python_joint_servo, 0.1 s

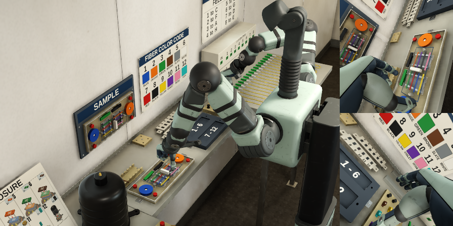R joints 160 63 30 135 58 10 -29, 428 -290 178, 0 1 -100, 100 0 0, 81, tips 13 -10 103, 18 89 104, 3 90 105, -11 90 102. L joints 157 19 -18 139 -21 8 -56, 398 231 126, 0 -1 -100, -86 50 -1, 37, tips 13 -6 104, 12 -73 106, 6 -36 62, -8 -34 55. Torso joints 793. Base. Camera -364 1410 1194, 46 -72 -52, -85 -52 -2
right.servo_j([2.793, 1.107, 0.523, 2.352, 1.016, 0.167, -0.505])
right.gripper.move(0.081)
right.move_thumb(0.013, -0.010, 0.103)
right.move_index(0.018, 0.089, 0.104)
right.move_middle(0.003, 0.090, 0.105)
right.move_ring(-0.011, 0.090, 0.102)
left.servo_j([2.744, 0.336, -0.318, 2.421, -0.370, 0.140, -0.971])
left.gripper.move(0.037)
left.move_thumb(0.013, -0.006, 0.104)
left.move_index(0.012, -0.073, 0.106)
left.move_middle(0.006, -0.036, 0.062)
left.move_ring(-0.008, -0.034, 0.055)
torso.move(0.793)
base.move(0.000, 0.000, 0.000)

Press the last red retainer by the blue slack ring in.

finish()
